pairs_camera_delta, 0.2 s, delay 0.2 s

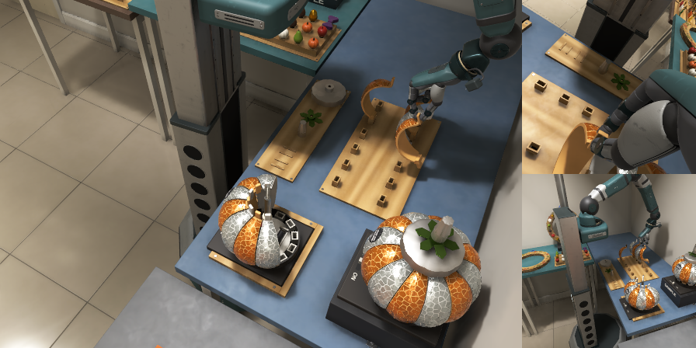R 373 -139 1077, 2 76 65, -80 -38 46, 0, tips 16 40 123, 16 56 125, 7 44 63. Base. Camera 978, 0 -61 -79

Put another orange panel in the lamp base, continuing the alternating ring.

position x=-41 y=+8 z=-61 rotation rx=-12.3 ry=+17.3 rz=+22.4 thumb thumb_x=+1 thumb_y=+8 thumb_z=-3 index index_x=+2 index_y=-9 index_z=-4 middle middle_x=+0 middle_y=+1 middle_z=+0
